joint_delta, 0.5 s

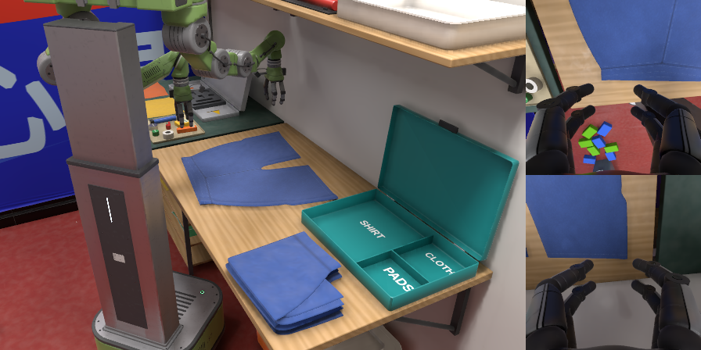R joints 7 45 18 36 138 123 89, 671 -268 189, 0 0 -100, 74 67 0, 55, tips 18 -36 147, 18 36 147, -18 36 147, -18 -36 147. L joints -42 -42 82 72 121 146 -158, 320 -16 189, 0 0 -100, -78 -63 0, 56, tips 18 36 147, 18 -36 147, -18 -36 147, -18 36 147. Torso joints 786. Base. Camera -1218 -955 920, 81 32 -48, 36 -93 -1

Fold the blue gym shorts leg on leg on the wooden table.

R500497508495500500500501t500500500i500501500m500501500r500499500 L501497505497502498501501t500500500i500500500m500500500r500500500 T444 B500500500
